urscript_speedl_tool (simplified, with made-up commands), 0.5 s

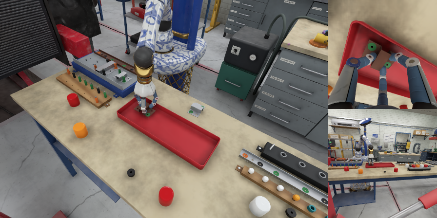R -54 614 616, 1 100 -2, 81 -2 -59, 31, tips 0 -24 150, 20 13 147, -19 13 147. Base. Camera 611, 3 71 70, 100 -5 0

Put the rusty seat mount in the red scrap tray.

speedl(in_tool([0.000, -0.002, 0.019, 0.00, 0.00, 0.00]), a=5)
rq_move(225)
set_thumb([0.000, -0.014, 0.006])
set_index([0.007, 0.016, 0.004])
set_middle([-0.008, 0.018, 0.005])
set_base([0.000, 0.000, 0.000])
